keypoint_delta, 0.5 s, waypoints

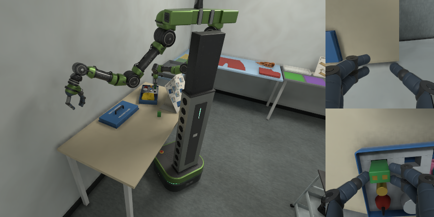R -32 926 1859, 0 100 0, -2 0 -100, 30, tips 0 -24 145, 12 23 146, -12 23 146. L -506 650 951, 0 100 0, -58 0 -81, 33, tips 0 25 146, 12 -24 146, -12 -25 147. Base. Camera 1014, 3 56 83, 100 -6 0

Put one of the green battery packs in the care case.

R500514500501501486501501516t500506498i500493498m500494498 L500500500503500504497500497t500500500i500500500m500500500 B500500500
